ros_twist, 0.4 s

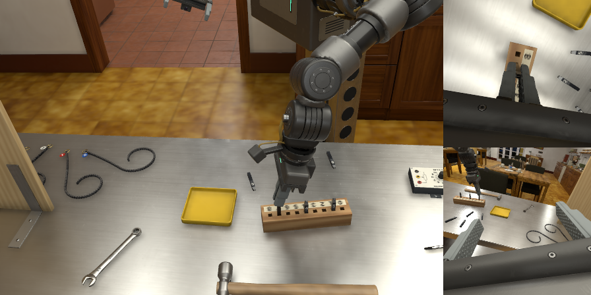R 442 1 303, 50 87 -7, 81 -43 40, 110. L 521 595 89, 23 -11 -97, -43 -90 0, 7. Camera 873 1135 771, -31 -71 -63, -88 46 -9

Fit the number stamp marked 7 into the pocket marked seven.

right_twist: {linear: {x: 0.000, y: 0.000, z: 0.000}, angular: {x: 0.00, y: 0.00, z: 0.00}}
right_gripper: {position: 0.110}
left_twist: {linear: {x: -0.001, y: 0.002, z: -0.018}, angular: {x: 0.00, y: 0.00, z: 0.00}}
left_gripper: {position: 0.000}
